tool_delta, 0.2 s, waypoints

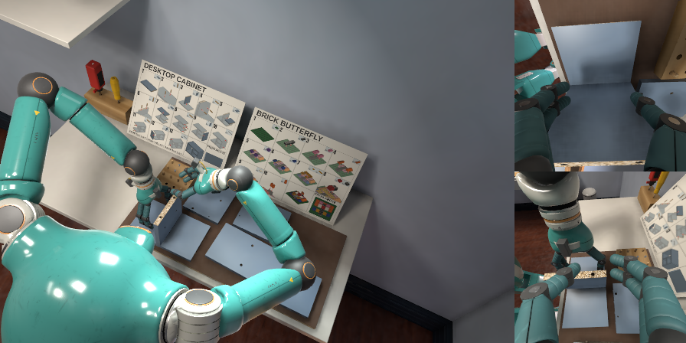R -90 1047 695, -70 64 31, 41 0 91, 42, tips 0 -37 146, 12 22 147, -12 22 147. L -162 1179 663, 22 97 -10, 50 -2 87, 88, tips 0 53 146, 12 -51 147, -12 -52 147. Base. Camera 1284, 11 80 58, 99 -13 0

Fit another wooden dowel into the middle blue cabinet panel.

R511536513499473501474t500520500i500493500m500493500 L500500500500500500501t500500499i500499500m500499500 B499500500
